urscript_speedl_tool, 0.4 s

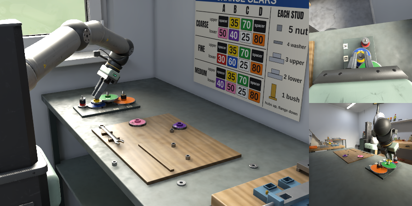R -242 441 1438, -52 81 -27, -45 0 89, 21. Base. Camera 506, 0 32 95, 100 1 0

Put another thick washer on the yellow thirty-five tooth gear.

speedl(in_tool([-0.001, 0.000, 0.001, 0.00, 0.00, 0.00]), a=5)
rq_move(178)
set_base([0.000, 0.000, 0.000])
